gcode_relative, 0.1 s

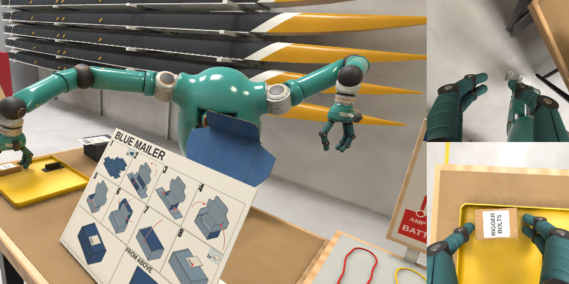R 456 -669 24, -14 -30 -94, -91 41 1, 84, tips 0 -51 146, 12 50 147, -12 51 146. L 308 423 209, -1 1 -100, 35 -94 -1, 35, tips 0 27 146, 12 -26 146, -12 -26 147. Base. Camera 1273 106 465, -95 -9 -29, -13 99 10

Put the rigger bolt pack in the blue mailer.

T1 G91 G1 X0.0 Y0.0 Z0.0 A0.0 B0.0 C0.0 S72.9
T1 M100 (index) 0.0 -1.3 0.0
T2 G91 G1 X0.0 Y0.0 Z0.0 A0.0 B0.0 C0.0 S35.4
